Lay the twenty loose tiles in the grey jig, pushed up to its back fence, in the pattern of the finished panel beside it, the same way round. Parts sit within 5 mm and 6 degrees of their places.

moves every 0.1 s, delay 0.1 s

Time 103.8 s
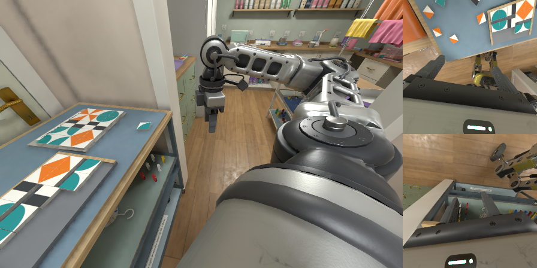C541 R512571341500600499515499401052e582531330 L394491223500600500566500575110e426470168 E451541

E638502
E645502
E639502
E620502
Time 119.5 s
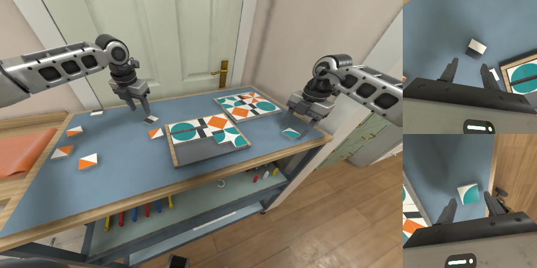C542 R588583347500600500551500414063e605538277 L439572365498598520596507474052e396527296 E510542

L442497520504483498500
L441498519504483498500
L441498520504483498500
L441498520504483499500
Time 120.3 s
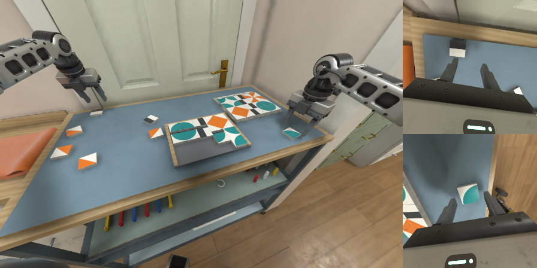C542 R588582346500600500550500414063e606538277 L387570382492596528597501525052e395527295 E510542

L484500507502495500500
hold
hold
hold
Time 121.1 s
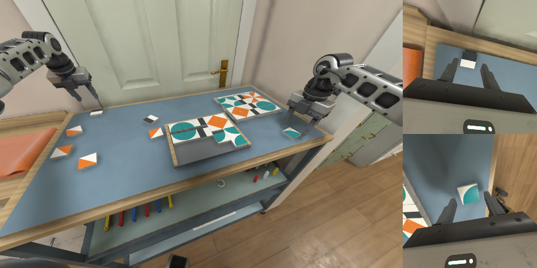C542 R588582347500600500550500414063e605538277 L379570385490595529594500534052e399527299 E510542

R501515501
R500513501
R500508500
R500503500
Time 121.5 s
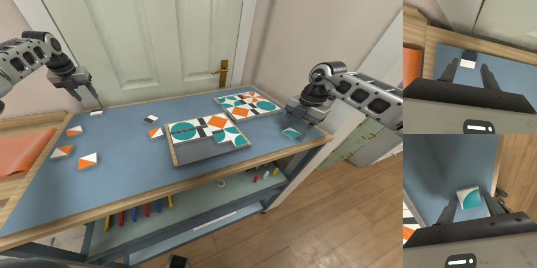C542 R588588347500600499551500414063e605540277 L379570385490595529594500534052e399527299 E510542

R500501500
R500500500500500500479
hold
R500500500
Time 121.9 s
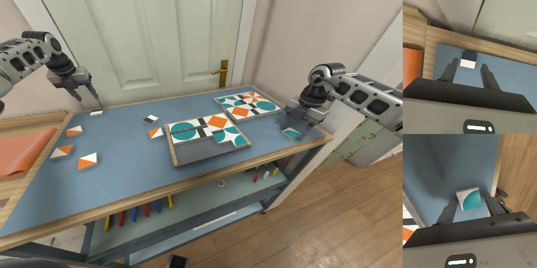C542 R589588347500600499551500414050e605540277 L379570385490595529594500534052e399527299 E510542

hold
R500498500500500500490
R500489500
R498478499
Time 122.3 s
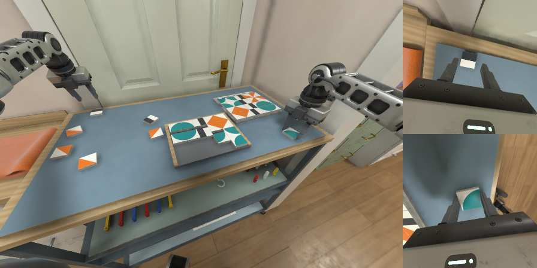C542 R589587347500600499551499414047e605540277 L379570385490595529594500534052e399527299 E510542

R490475496
R481478492500502500500
R468485488500503500500
R458492484500504500500
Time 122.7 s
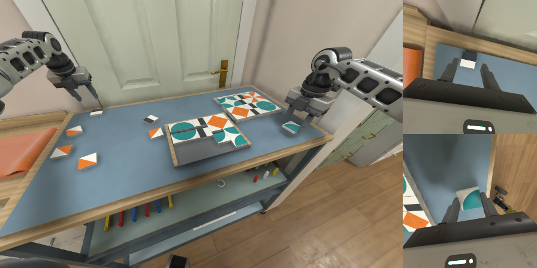C542 R583578345500600500550500413047e605536277 L379570385490595529594500534052e399527299 E510542

R453497481500504500500
R453499481500504500500e495498504
R453500481500504501500e492495507
R453500481500505501500e489498509
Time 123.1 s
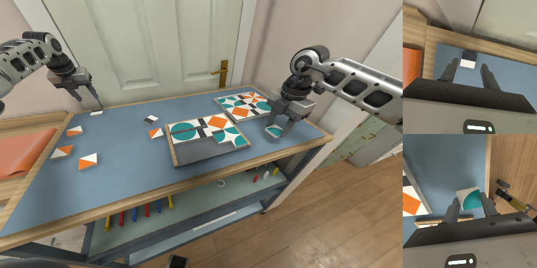C542 R563577337501600500545500410047e604537279 L379570385490595529594500534052e399527299 E510542

R453501481499505500500e485502511
R453500482499504500500e482500513
R453499482500504501500e482489513
R453500482500504501500e480489513
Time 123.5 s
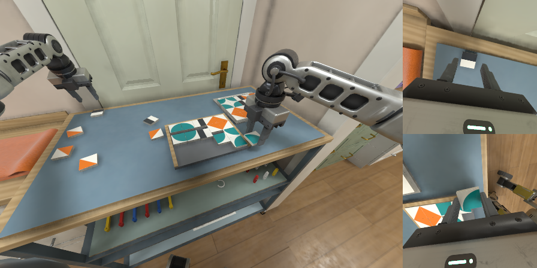C542 R542577329500600500538500408047e598537283 L379571385490595529594500534052e399527298 E510542

R455500482500504500500
R461502484500504500500
R477505491
R491507497500500501505
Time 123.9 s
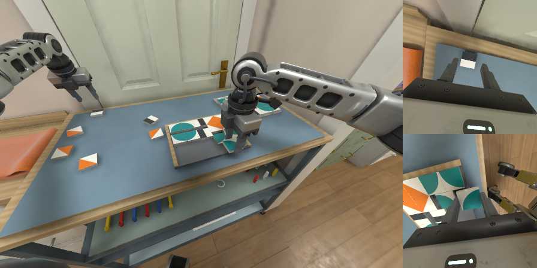C542 R524578321500600500533500406047e588534289 L379571385490595529594500534052e399527298 E510542

R499505500500500501500
R501502500
hold
R500500500
hold
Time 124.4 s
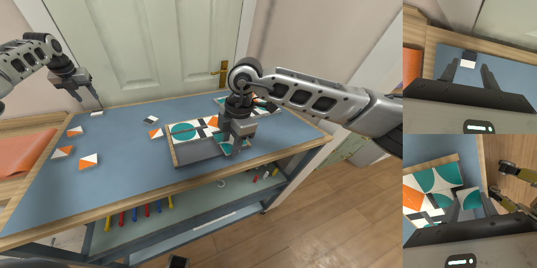C542 R523580321500600500533500406047e587535289 L379571385490595529594500534052e399527298 E510542

hold
R501506501
R501512501
R501513502
R500509503
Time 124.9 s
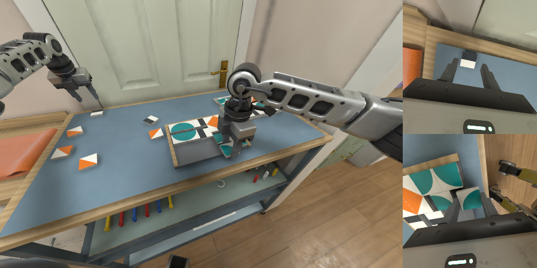C542 R523583321500600500533500406047e587536289 L379571385490595529594500534052e399527298 E510542

R500505508
R499502512
R499501509
R499500504500500500510
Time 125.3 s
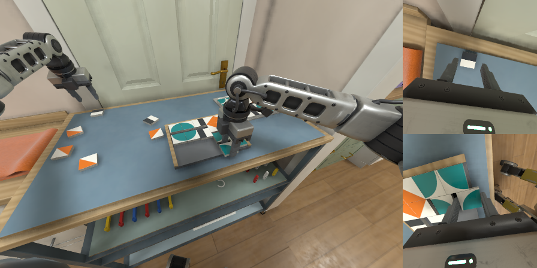C542 R523585325500600500533500406047e586538289 L379571385490595529594500534052e399527298 E510542

R500500501500500500505
hold
hold
R500500500501500500500
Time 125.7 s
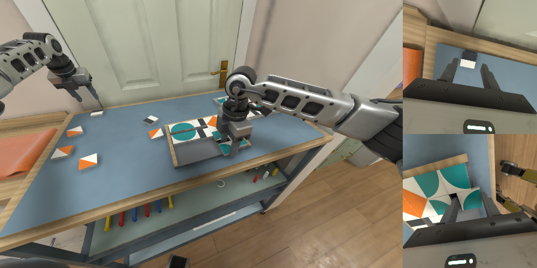C542 R523585326500600500533500406052e586537290 L379571385490595529594500534052e399527298 E510542

R500498500507500502500
R500495500512500504500
R500495501512500504500
R499497503509500503500
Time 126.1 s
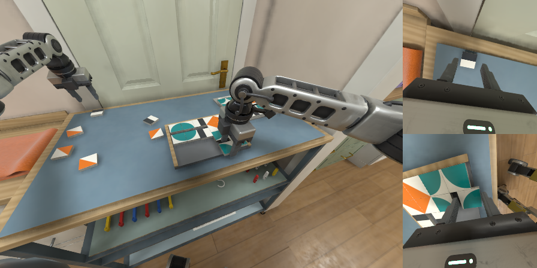C542 R523584326496599511533512406052e589537288 L379571385490595529594500534052e399527299 E510542

R497499508505500502500
R496500511
R497500509
R498500505
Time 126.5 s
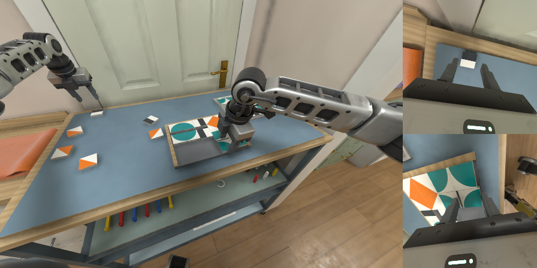C542 R522583329494598518532519407052e590538288 L379571385490595529594500534052e399527299 E510542

R500499500
R501497497 L500501500500500500511
R501489497 L500509500
R503482497 L500518501
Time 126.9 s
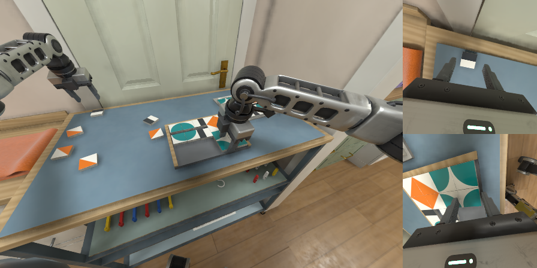C542 R522582329494598518532519407052e590537288 L379571385490595529594500534063e399527299 E510542

R513483490499500500500 L500523501
R525488481497500499500 L500523500
R535487474496500499500 L500515499
R541483470495500498500 L500507500
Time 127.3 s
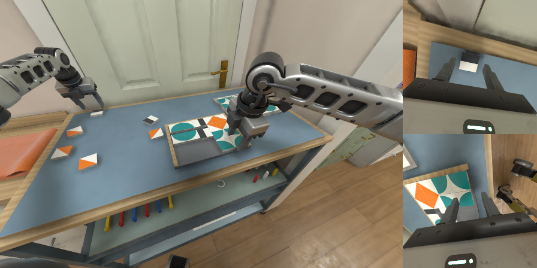C542 R530575323495599515532516407052e595534285 L378581385490595529594500534063e398531298 E510542

R542479469495500498500 L501503500
R542477469495500498500
R541476469495500498500
R541477469495500498500e530483464
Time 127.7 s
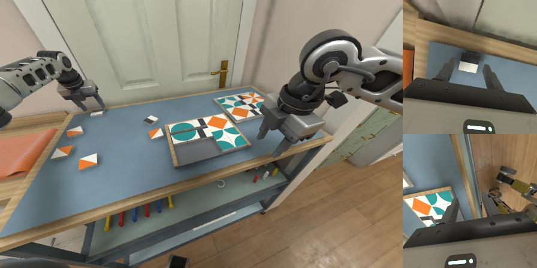C542 R548566310497600509533509406052e609531274 L379582385490595529594500534063e398532298 E510542

R542479468495500499500e528483460
R542482468495500499500e525490459
R535489474496500498500
R526495481497500498500
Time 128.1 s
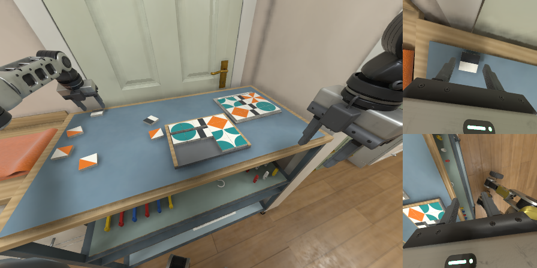C542 R565558296499600503533503406052e621525257 L379582385490595529594500534063e398532298 E510542

R514498490497500499500
hold
hold
hold
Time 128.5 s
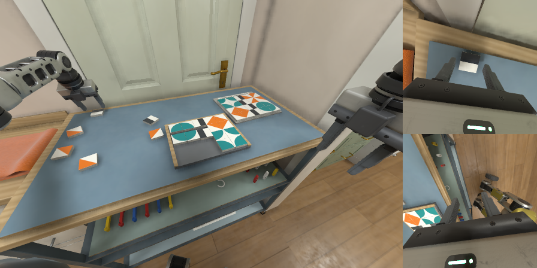C542 R570557293500600500533500406052e624525250 L379582385490595529594500534063e398532298 E510542

L500507500
L500515500499500501500
L500516501
L500511501
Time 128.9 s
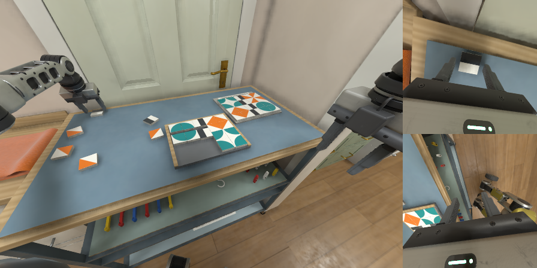C542 R570557293500600500533500406052e624525251 L379586385489595528594501534063e399533298 E510542

L500505500
hold
L500501500
L500501500500500500479
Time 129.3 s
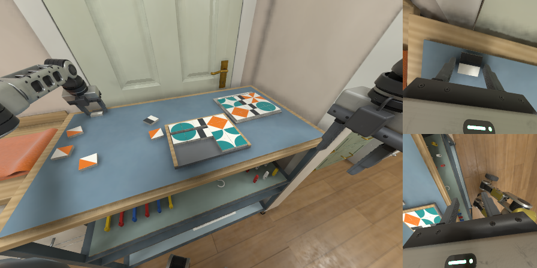C542 R570557293500600500533500406052e624525251 L379588385489595528594501534063e399535299 E510542

hold
hold
hold
hold
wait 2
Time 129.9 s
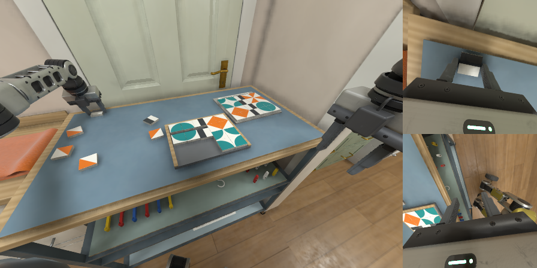C542 R570557293500600500533500406052e624525251 L379588385489595528594501534047e399535299 E510542

hold
L500498500500500500490
L500488500
L502477499500501500500
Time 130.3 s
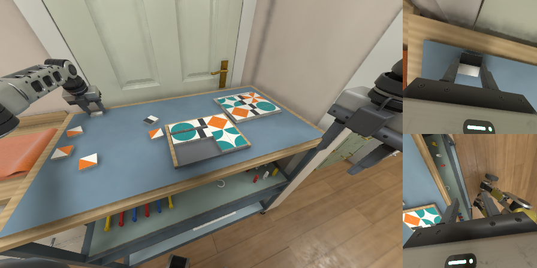C542 R570557293500600500533500406052e624525251 L379587385489595528594501534047e399535299 E510542

L511474495500504500500
L522477490500508500500
L536485485500512500500
L546492480500516499500e480497478
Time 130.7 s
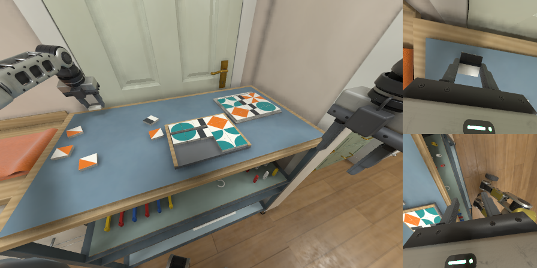C542 R570557293500600500533500406052e624525251 L385577382491595530597501526047e395531295 E510542

L551497477500518499500e483497480
L553500477500518499500
L553501478499518500500
L553501478499519500500
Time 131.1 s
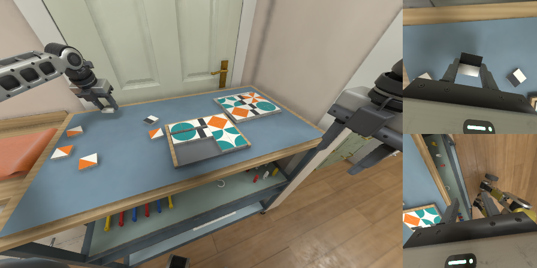C542 R570557293500600500533500406052e624525251 L407576373499595531600501500047e388530287 E510542

L553501477499519499500
L552500477500518499500
L552500478500518499500e503498503
L553501478500518500500e505498507
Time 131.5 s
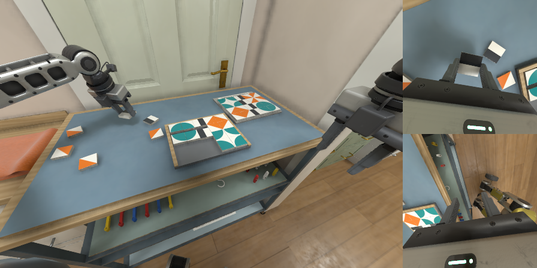C542 R570557293500600500533500406052e624525251 L430576363508595530596501472047e387531286 E510542

L553500478500518500500e508499510
L552500478499518500500e510498512
L552500478499518499500
L552500478500518499500
